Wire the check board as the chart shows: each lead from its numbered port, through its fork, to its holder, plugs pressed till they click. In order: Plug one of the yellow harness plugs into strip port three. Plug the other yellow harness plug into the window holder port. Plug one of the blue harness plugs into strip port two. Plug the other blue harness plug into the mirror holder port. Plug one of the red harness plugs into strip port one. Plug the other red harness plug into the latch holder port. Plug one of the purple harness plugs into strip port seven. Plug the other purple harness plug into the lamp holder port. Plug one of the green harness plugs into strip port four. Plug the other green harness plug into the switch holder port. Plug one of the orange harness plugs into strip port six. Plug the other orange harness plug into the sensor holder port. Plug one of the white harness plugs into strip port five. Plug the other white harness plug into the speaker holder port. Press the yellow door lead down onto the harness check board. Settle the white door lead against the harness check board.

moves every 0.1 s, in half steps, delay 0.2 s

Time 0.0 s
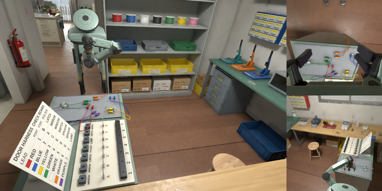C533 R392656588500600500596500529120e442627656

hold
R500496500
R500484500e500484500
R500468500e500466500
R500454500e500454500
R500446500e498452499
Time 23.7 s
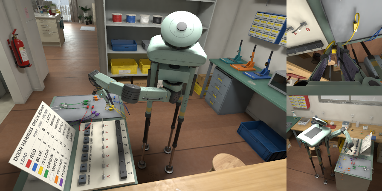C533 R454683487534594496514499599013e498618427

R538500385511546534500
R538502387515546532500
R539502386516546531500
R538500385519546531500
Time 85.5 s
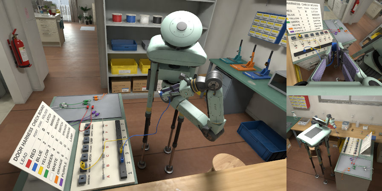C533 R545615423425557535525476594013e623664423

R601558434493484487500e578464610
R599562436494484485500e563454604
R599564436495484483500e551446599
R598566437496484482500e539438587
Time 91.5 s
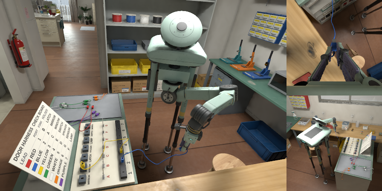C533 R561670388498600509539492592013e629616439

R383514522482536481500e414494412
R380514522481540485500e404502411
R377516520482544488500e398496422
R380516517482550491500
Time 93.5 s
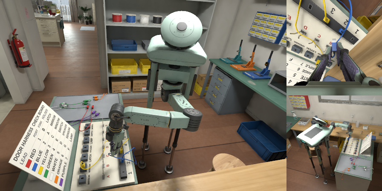C533 R475684382491599493566500425013e569633397

R501502473497512500500
hold
hold
R502500501500500500500
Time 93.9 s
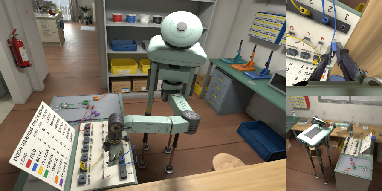C533 R475686373490599494554500416013e568635397

R500500500
R493500492
R484500485
R476500476
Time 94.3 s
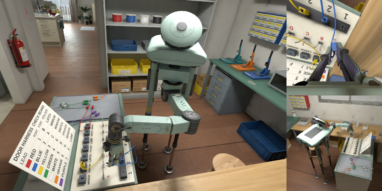C533 R474685372490599494554500416013e568635397

R471500469
R472500470
R479500478
hold
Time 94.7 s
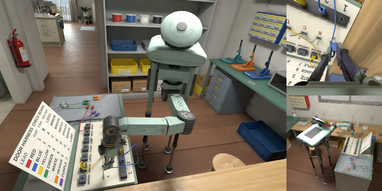C533 R469686366490599494554501416013e561635396

R498500496
hold
hold
hold
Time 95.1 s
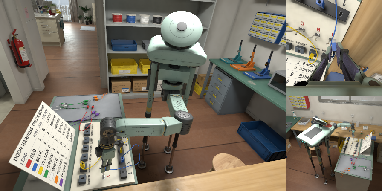C533 R468686365490599494554500416013e559635396

R482500496498500503500
R463500491496500505500
R447504489495500506500
R440510488495500506500
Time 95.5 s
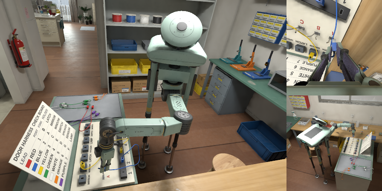C533 R464686364488599493554500416013e556636396

R450526489499500502500
R465542490502500494500
R476552491505500491500
R481554495505500491500
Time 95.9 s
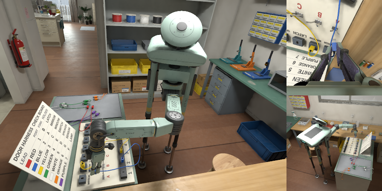C533 R454691362488599492554500416013e546638397

R484546498502494497500
R486536502496488505500
R489512504484478520500
R495492506471470533500
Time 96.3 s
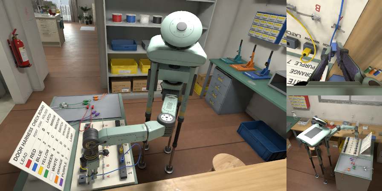C533 R450701361491599494557500418013e540643397

R500482510465464538500e591498491
R498482512463464537500e572498496
R496482512460462535500e544494499
R493482512458460531500e510492500
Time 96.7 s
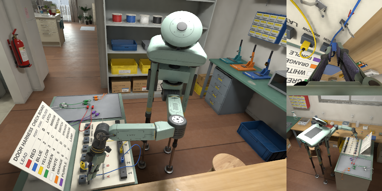C533 R449698363472590466576499434013e556642396

R484486510464452523500e463496501
R475492506472444513500e419500505
R469498501478438505500e383506512
R466498498480436502500
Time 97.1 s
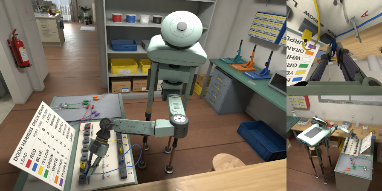C533 R446695365475572435593499463013e551641396

R466498501483436499500
R471500505487442497500
R478500505490454497500
R485500503492468497500
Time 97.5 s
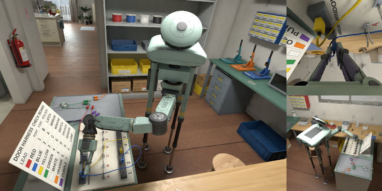C533 R440695365506563423600498507013e524644402

R494500501496484499500e465496518
R497500500
hold
hold
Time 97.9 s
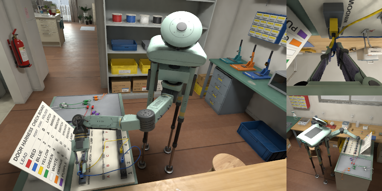C533 R438695365519560422598498522013e515644407

hold
hold
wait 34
R503500500503510500500
R508498499504522501500
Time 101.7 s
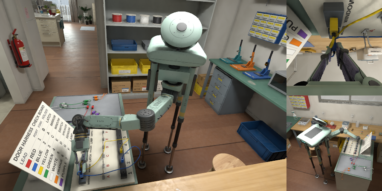C533 R438695366518560422598498521013e515644407

R515496497509538502500
R521494496513552503500
R524494496517562501500
R524494499518564499500e628486471
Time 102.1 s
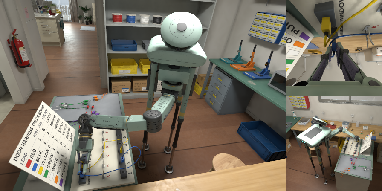C533 R440695365498565424600498496013e530640401

R524494499518564496500e620496480
R522492497521564493500
R515494497531556484500
R508492493540548475500
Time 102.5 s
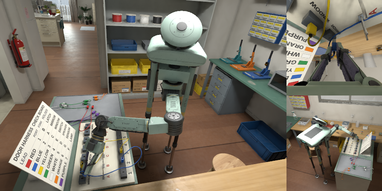C533 R445693365469574441588498452013e554638396

R501492493543542468500
R501492493540540463500
R502492494538540459500
R501492496534536458500
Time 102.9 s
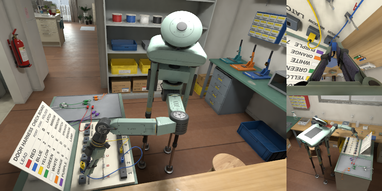C533 R447692363474593475567499426013e551636397

R500494500526512467500
R500496503517484475500
R502498501508458486500
R499500502502442494500
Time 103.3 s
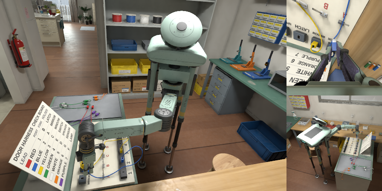C533 R447691363496600498560501420013e532635400

R499500502501432498500
R498500506501432498500
R498498506501434498500
R496498505500434500500
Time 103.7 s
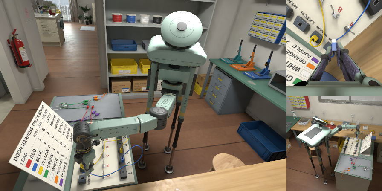C533 R446691364500600499590500455013e529635402

R493500502490434503500
R489502501478442503500
R479502501460452499500
R473502499448464495500
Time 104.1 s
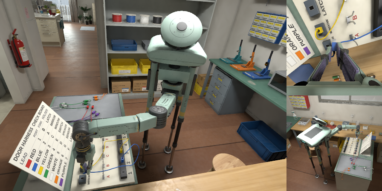C533 R445691364500600491600500500013e529632402

R473506502438476492500e464474520
R478510503435484489500e453482524
R482514504437490486500e445490528
R485512503443496485500e444496529
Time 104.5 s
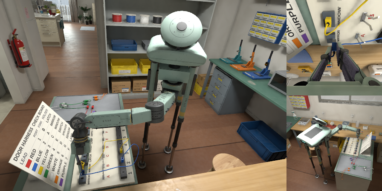C533 R440692365510587452598499520013e522627406

R491510505454498487500e453506524
R495508503469500491500e469508516
R497504500484500495500
R499502502
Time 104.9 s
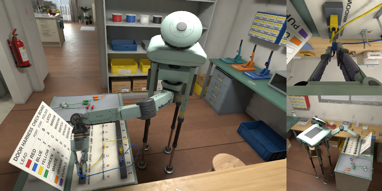C533 R438694365518565427597498523013e513628411

hold
hold
R501506498493498499500
R502510497487498500500
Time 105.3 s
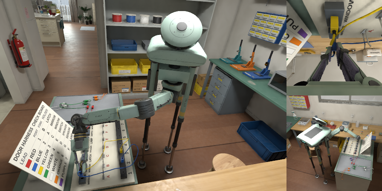C533 R438694365519564425597498523013e512628411

R500514497487500500500
R498514499491500498500
R500514500496500499500
R500514500
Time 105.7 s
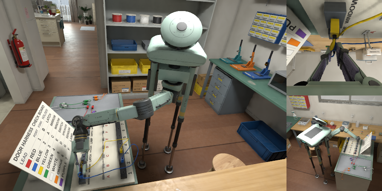C533 R438697365520557421597499524013e510630412

R500514503
R499516504
R499518504
R499516504
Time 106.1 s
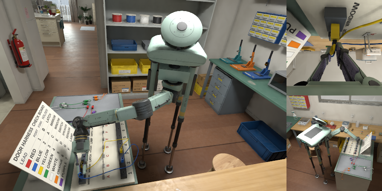C533 R437698366520556419597500524013e509631412

hold
R500512503
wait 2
R499508504506494499500
R498504503506488499500
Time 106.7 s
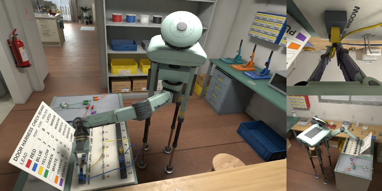C533 R437699366520555419597500524013e509631413

R498508503503490500500
R500512503502494501500
R500514503
hold
